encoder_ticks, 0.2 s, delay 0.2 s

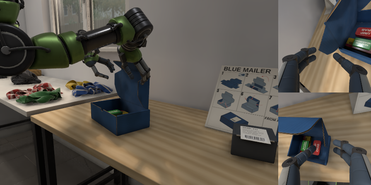R joints 1 -3 113 54 -89 75, 522 -103 226, 48 24 -85, 23 -96 -14, 44, tips 0 -31 146, 12 30 147, -12 30 147. L joints 17 4 101 37 -111 -3, 565 221 212, 67 -41 -62, -74 -41 -53, 44, tips 0 31 145, 12 -30 146, -12 -30 146. Torso joints 742. Base. Camera 77 -726 330, 58 79 -21, 81 -59 1
2056,2009,3329,2659,1031,2906,44,0,-31,146,12,30,147,-12,30,147,2243,2096,3202,2464,790,2018,44,0,31,145,12,-30,146,-12,-30,146,742,0,0,2048

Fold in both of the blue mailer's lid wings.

2037,2039,3236,2652,1074,2877,44,0,-31,146,12,30,147,-12,30,147,2191,2150,3110,2424,806,2039,44,0,31,145,12,-30,146,-12,-30,146,742,0,0,2048
